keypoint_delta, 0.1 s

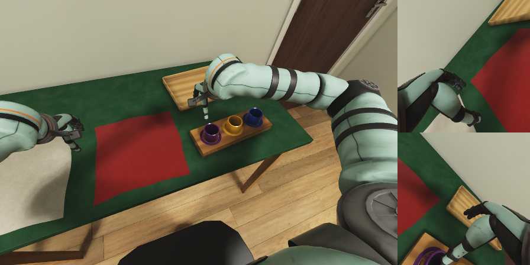R 28 380 380, 0 100 0, -32 0 95, 81, tips 13 -10 103, 18 89 104, 3 90 105. L -324 406 260, 0 100 0, 32 0 -95, 60, tips 13 -3 104, 17 -75 106, 4 -76 105. Base. Camera 531, 4 81 59, 100 -5 0

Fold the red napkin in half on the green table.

R501500501500501500500501500 L501500501498501504501501496t500500500i500500500m500500500 B487523517
